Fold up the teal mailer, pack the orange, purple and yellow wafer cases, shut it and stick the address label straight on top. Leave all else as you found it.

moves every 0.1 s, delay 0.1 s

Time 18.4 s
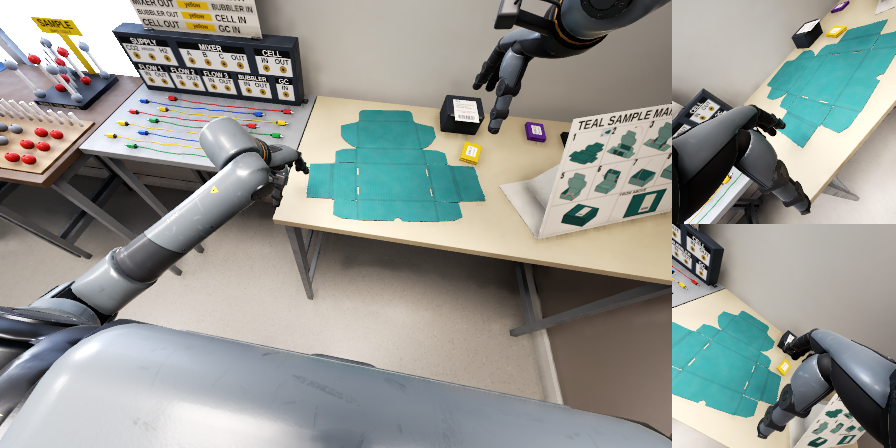C558 R564565350499600500517500599096t517487622i529606623m506607625r482607621e620550266 L472621354500600500457500409096t517513622i529394623m506393625r482393621e401601270 E510558

R480507498500500514500e502503496
R472508496500501518500e502506496
R466507494498502523500e503507494
R461505492496504529500e503507493
R457502490494506534500e503508493 L500501499
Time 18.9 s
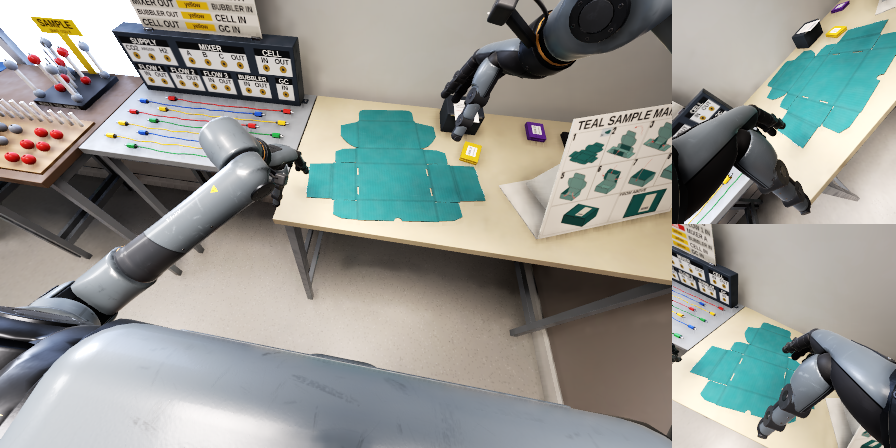C558 R549569348466594499518507598096t517487622i529606623m506607625r482607621e621553265 L472621354500600500457500409096t517513622i529394623m506393625r482393621e401602270 E510558

R455498488491508539500e503511492
R456490488488510544500e503511490
R459483488483513548500e504511488
R467477491478516551500e503512488
R477472497472519554500e503513487
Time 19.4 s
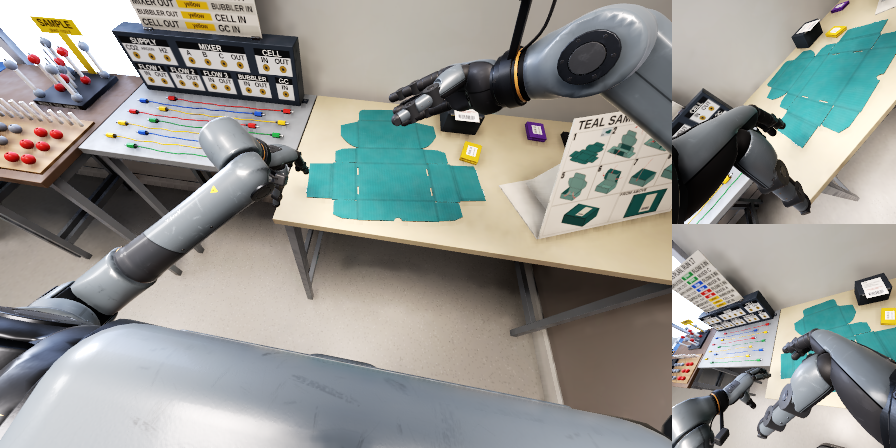C558 R522560341405532497514550585096t517487622i529606623m506607625r482607621e623558259 L472621354500600500457500409096t517513622i529394623m506393625r482393621e401601270 E510558

R490469506467521557500e503514486
R504470514463523559500e503515485
R519475523459525561500e502514486
R534484530455526564500e501515486
R547497534453527565500
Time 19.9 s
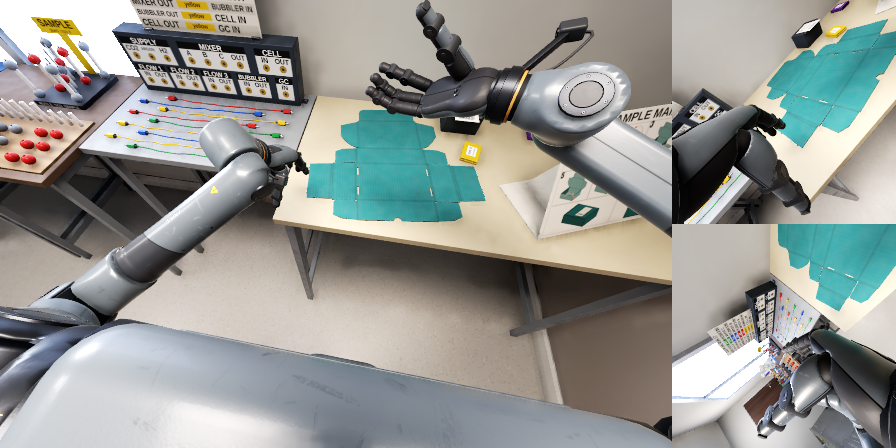C558 R525543350424450542467585541096t517487622i529606623m506607625r482607621e624563253 L472621354500600500457500409096t517513622i529394623m506393625r482393621e401601270 E510558

R555513533452527566500
R558528529453527566500
R557543522455527565500
R552554512456528562500e497517488
R544562501458528559500e497513489
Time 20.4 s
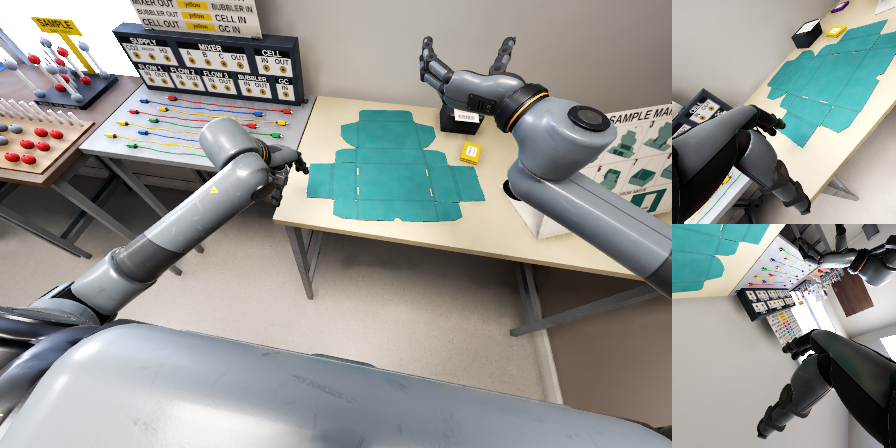C558 R560561367525493597404512525096t517487622i529606623m506607625r482607621e623573245 L472621354500600500457500409096t517513622i529394623m506393625r482393621e401601270 E510558

R534565492461528555500e497512490
R525566484464529550500e497513490
R517563477466529545500e497512490
R509558471468527539500e497511490
R504552468471525533500e497510491
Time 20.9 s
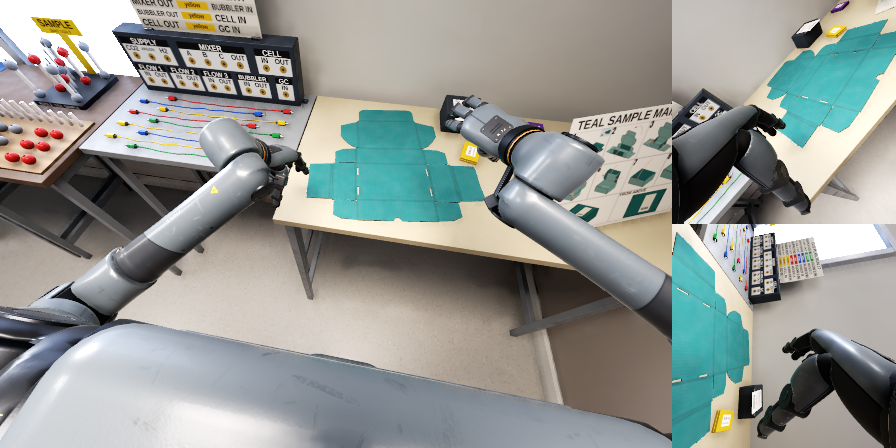C558 R573598357532579553444471577096t517487622i529606623m506607625r482607621e621580239 L472621354500600500457500409096t517513622i529394623m506393625r482393621e401601270 E510558

R500544468474523528500e497508492
R497536470476521523500e498506494
R496529473480518518500e498504496
R496523477484514513500e498505496
R496516482487510509500
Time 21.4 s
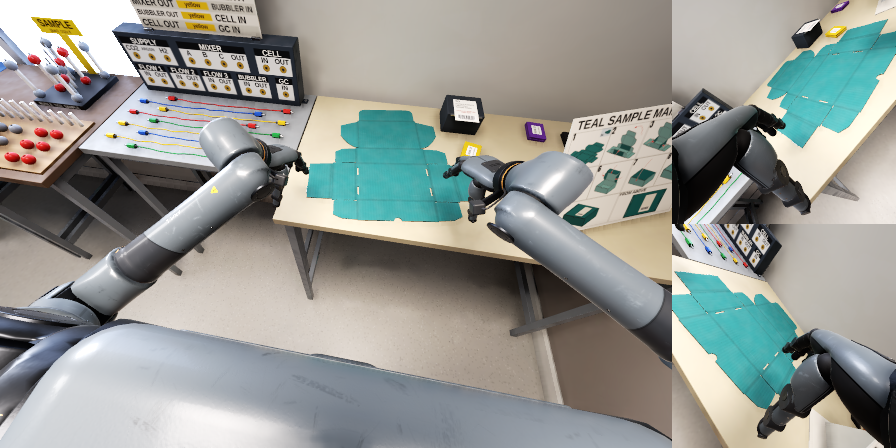C558 R571618340506599509485492599096t517487622i529606623m506607625r482607621e620583235 L472621354500600500457500409096t517513622i529394623m506393625r482393621e401601270 E510558

R497510488491507506500
R499505494496503503500
R500501498
R500499499500500500500
R500499500
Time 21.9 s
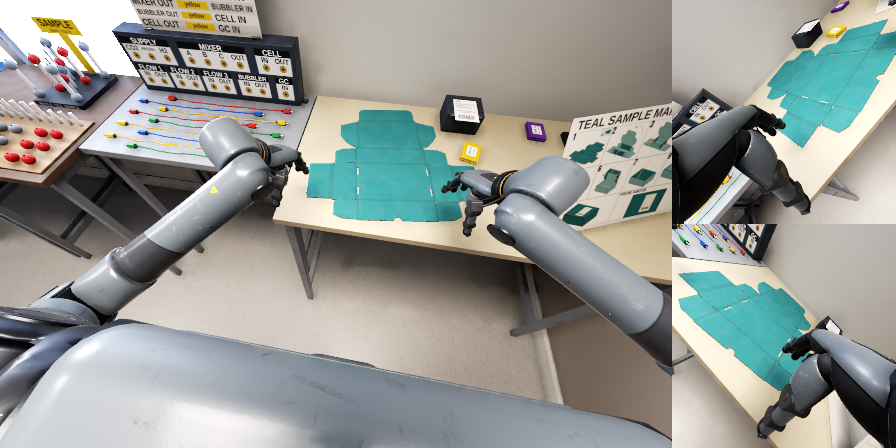C558 R570621336500600500491500600096t517487622i529606623m506607625r482607621e620584235 L472621354500600500457500409096t517513622i529394623m506393625r482393621e401601270 E510558

hold
E495499
E480495
R500500500 E463489
E458487
E469491
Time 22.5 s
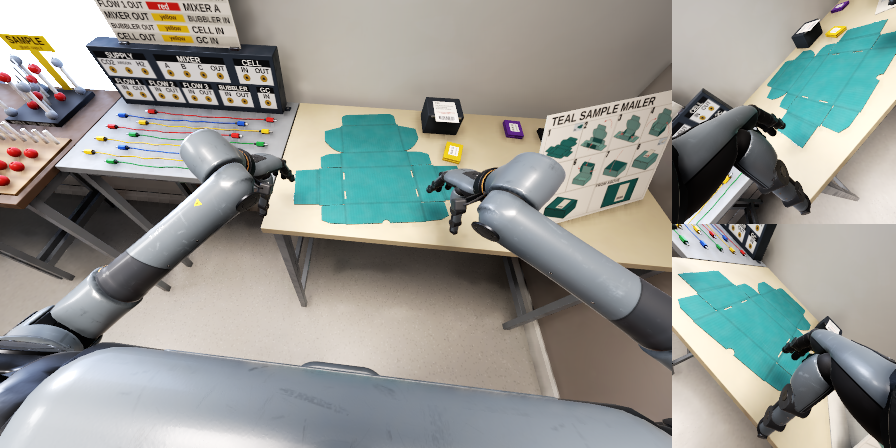C556 R560621342500600500482500598096t517487622i529606623m506607625r482607621e619585245 L460621350500600500466500406096t517513622i529394623m506393625r482393621e398602260 E505556

hold
hold
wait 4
Lt501500500i500499500
Lt520488503i501493497m500496500r500499500
Lt550459496i502480489m500486497r499492497
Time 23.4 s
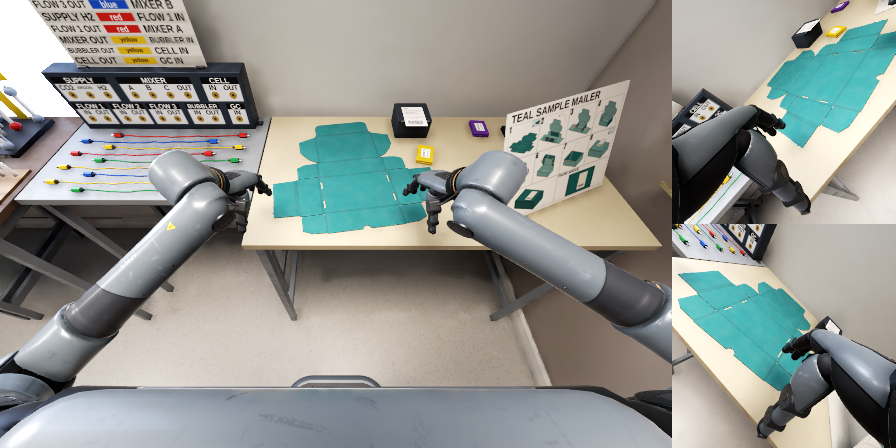C555 R551622346500600500474500597096t517487622i529606623m506607625r482607621e617585255 L451622346500600500474500403096t518512622i529394623m506393625r482393621e396602252 E500555

Lt559429478i503472482m500473491r498484493
Lt534412459i504468474m500464482r497471483
Lt496423456i502480482
Lt479453472m500486489
Lt482480489i500497496m500492492r499492492
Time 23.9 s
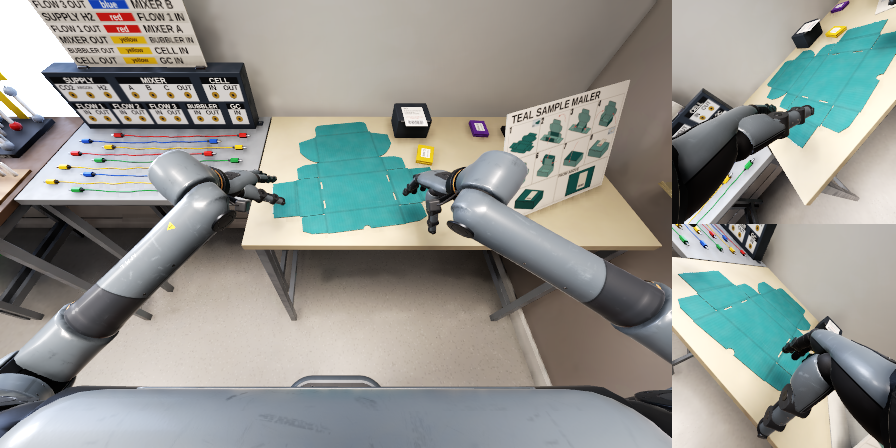C555 R551622346500600500474500597096t517487622i529606623m506607625r482607621e617585255 L451622346500600500474500403045t580419586i533360600m506355609r479365607e396602252 E500555

Lt491493497r499493493
Rt501500500i500501500
Rt520512503i501507497m500504500r500501500 Lt497498499
Rt550541496i502520489m500513497r499509497 Lt498499500r500500499
Rt559571478i503528482m500533488r498517493 Lr500499499
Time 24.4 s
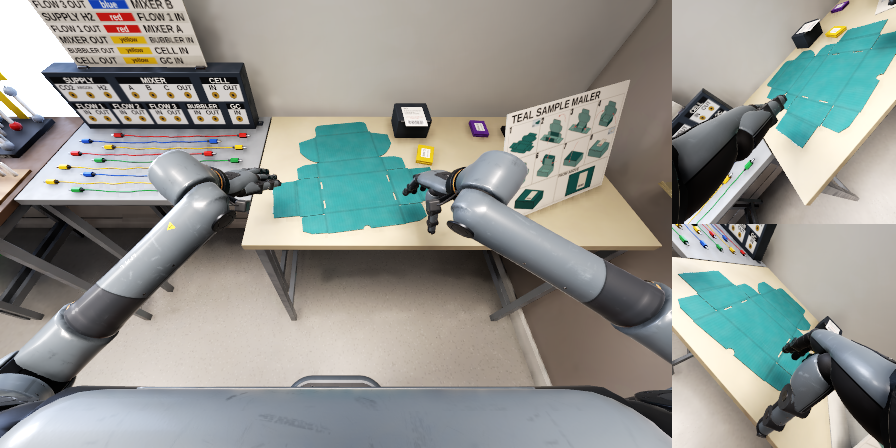C555 R551622346500600500474500597096t529493624i529609622m506610625r482608621e617585255 L451622346500600500474500403028t560398574i533360600m506347601r478356597e396602252 E500555

Rt534588459i504532474m500533485r498524487 Lt499499500r500500499
Rt492580456i502520482m500527483r497524483
Rm500514487 Lt500500499
Rt481520489i500503496m500508492r499510491 Lt501500500
Rt490506498r499506494 Lt499500500
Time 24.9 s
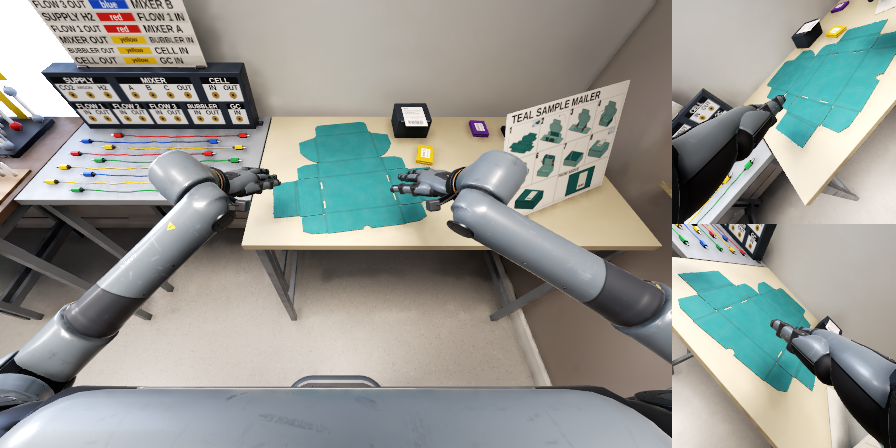C555 R551622346500600500474500597031t568597576i533640600m506649606r479638603e617585255 L451622346500600500474500403027t559397574i533360600m506347601r478356597e396602252 E500555

R501503503t493503499 L503503502
R506514516498499499500r500502498 L513513509499497500500
R511525529497497499500t499501500 L524524516497494500500
R514530535497496500500t502500500 L530530521497494500500
R515530536498497499500 L531530521497494500500
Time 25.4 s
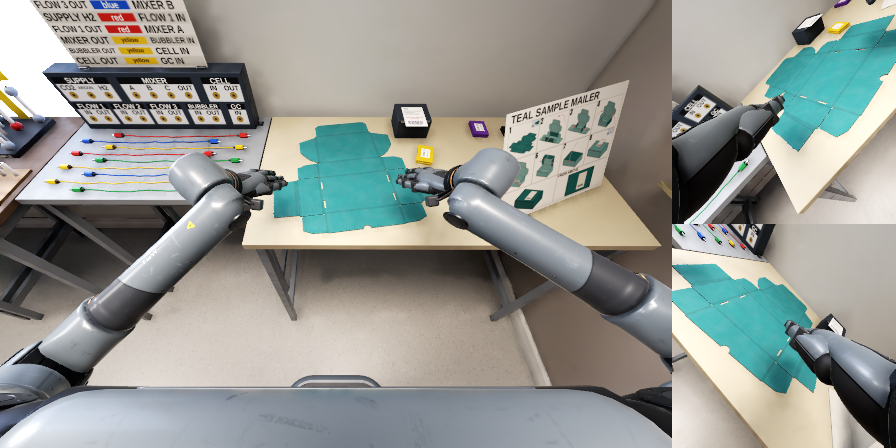C555 R553627353501600498472502596026t556604574i533640600m506653602r478644597e616586259 L456627350500600498478498402027t558397574i533360600m506347601r478356596e401605257 E500555

R514529535498497499500 L530529519498493500500
R513529534498497499500t501500500 L529528518498493500500
R513529534498497499500t499500500 L529529519498494500500
R512527532499497499500 L526526518498494501500
R508516519500498500500 L516516511
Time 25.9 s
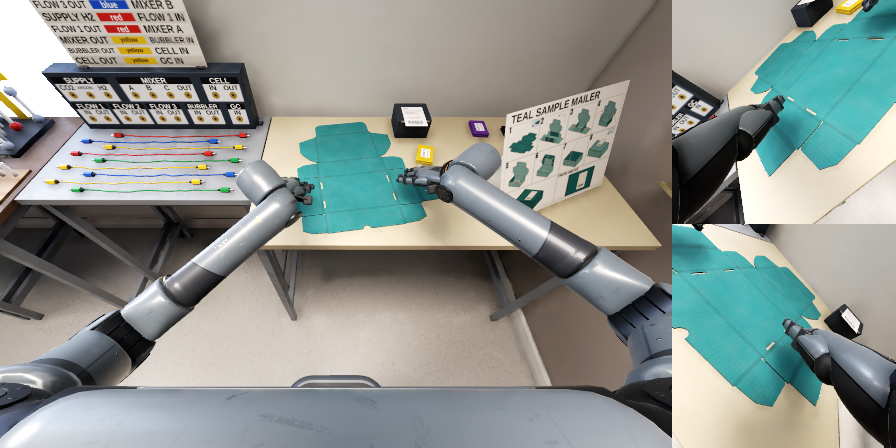C555 R562645373503600492466509594027t558603574i533640600m506653602r478644597e606589274 L474645361500600492492492401027t558397574i533360600m506347601r478356596e419610270 E500555

R503505506
hold
hold
hold
hold
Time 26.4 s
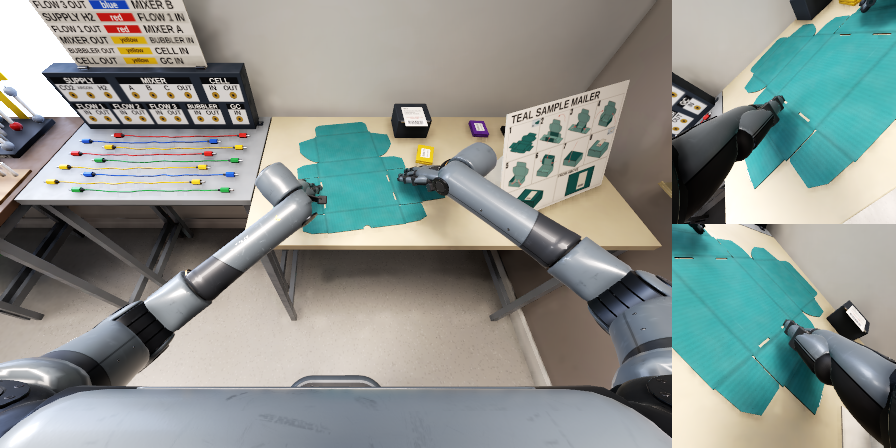C555 R563647376503600492465508593027t558603574i533640600m506653602r478644597e605590275 L476647363500600491494491401027t558397574i533360600m506347601r478356596e421610271 E500555

L500501502
R500501501
R500500500
hold
hold
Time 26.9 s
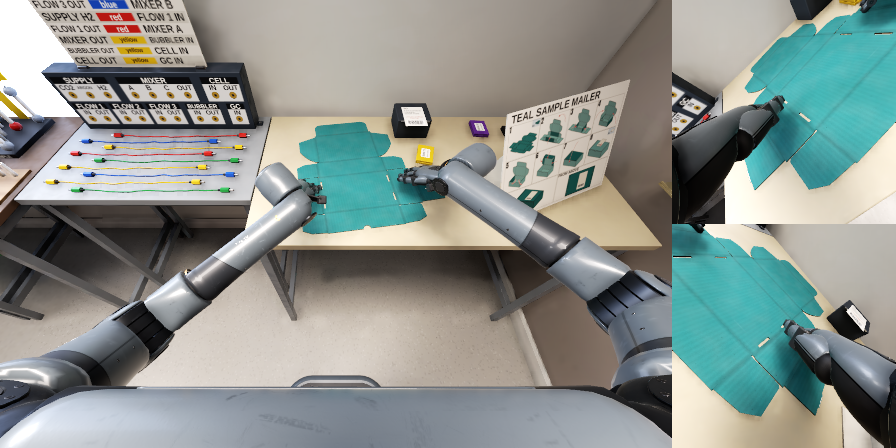C555 R563648376503600492465509593027t558603574i533640600m506653602r478644597e605590275 L476648363500600491494491401027t558397574i533360600m506347601r478356596e421610271 E500555

R500501501 L501501500
R501507502 L502507500
R502514503500499500500 L503514500500499500500
R502517504 L503518500500498500500
R502516504499499500500 L503517501
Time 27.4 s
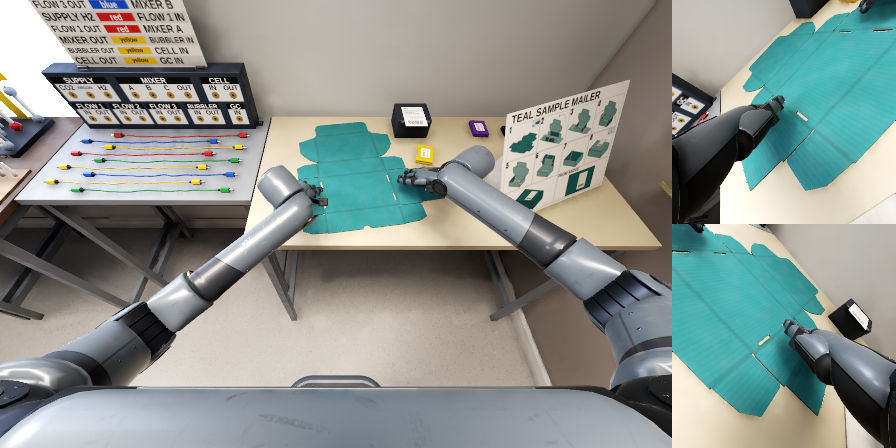C555 R564652377503600492464509593027t558603574i533640600m506653602r478644597e603591276 L477652364500600491495491401027t558397574i533360600m506347601r478356596e422611271 E500555

R502510502 L502511500
hold
hold
Ri500503496 Lm500502503
Rm500497503 Lm500503503
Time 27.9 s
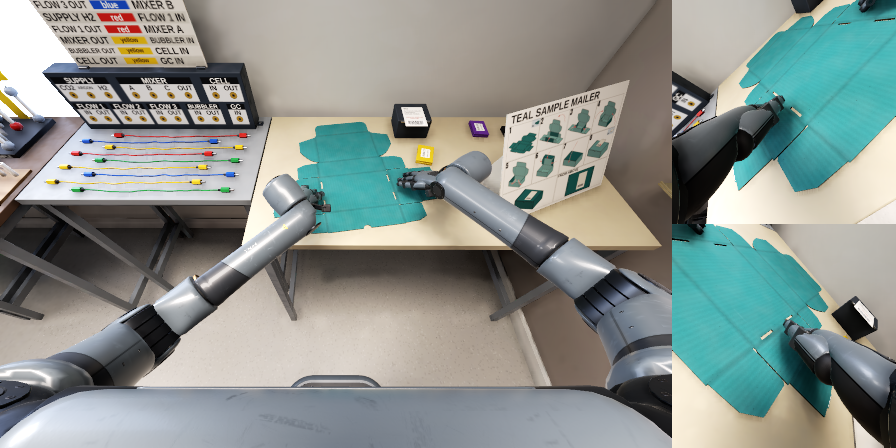C555 R564655379503600492464508593028t558603574i533641599m506655599r478644597e602591277 L478655364500600492495492400028t558397574i533359599m506345599r478356596e423611270 E500555

R500504499i500503495m500497504 L500503500m500503504
R500505499 L500504500m500503503
R500505499m500496505 L500505500m500504504
R500505500i500503495m500496504 L500505500498500500500m500504504
R500506500498500499500i500501497m500495505 L500505501i500498496m500505505
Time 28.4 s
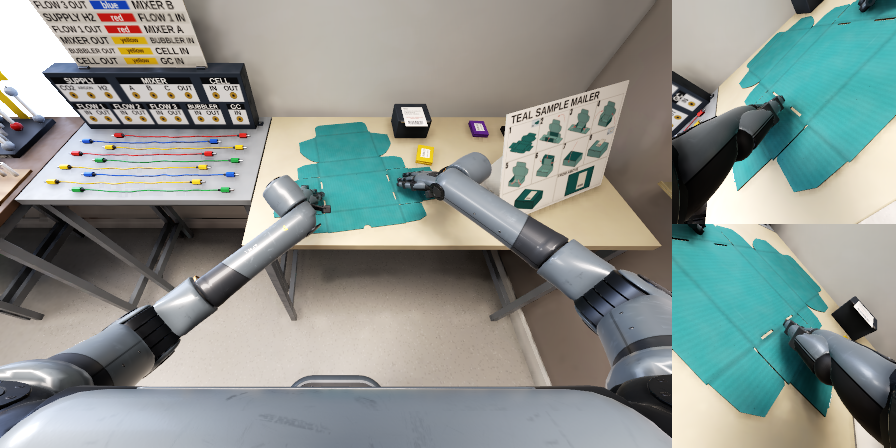C555 R564655379503600493464507593029t558603574i533641598m506655599r478644597e602592277 L478655364500600493496493400029t558397574i533359599m506345599r478356596e423612270 E500555

Rm500495506 L500505501i500497496m500504505
R500506499 L500505500i500497495
R500506498m500495506 L499506499i500497495
R497507492497501499500i500502497m500494507 L496506495497501500500i500498495m500505506
R493507485i500502496 L493505491i500498495m500506507
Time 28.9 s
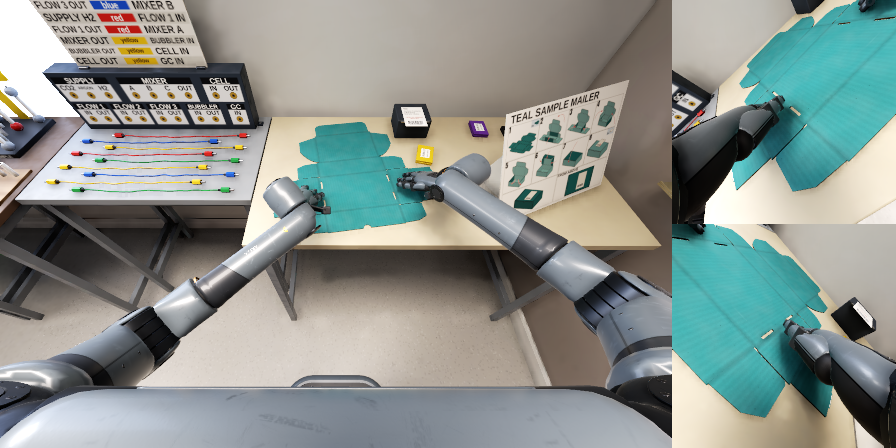C555 R564655378503600495464506593029t558603574i533641599m506655599r478644597e602592275 L477656363500600494495494400030t558397574i533357596m506344597r478356596e422612269 E500555

R491506479496501499500i500502496 L490505487497502500500m500507508r500501501
R491506478496501499500i500502496m500493508 L489505485i500500501m500507509r500501502
R491506479497502499500i500502496 L490505486497501500500i500502503m500508509
R491507479i500502495m500492509 L490506487497501500500m500509511
R491507479496501499500m500491509 L489506487496502501500i500500501
